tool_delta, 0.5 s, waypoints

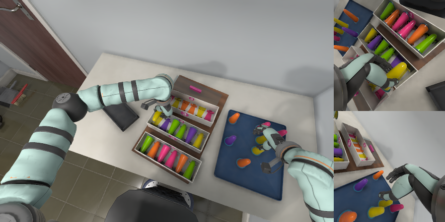R 309 573 143, -3 99 10, 1 -10 99, 38, tips 13 14 105, 18 65 105, 3 65 106. L -67 638 289, -51 83 23, -73 -56 40, 24, tips 12 -21 104, 18 -56 105, 3 -58 105. Base. Camera 760, -4 91 42, 100 5 0

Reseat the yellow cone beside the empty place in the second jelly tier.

R559521457465514469501t500499500i500500500m500500500 L482471411528546467485t501488497i500507498m500503499 B500500500
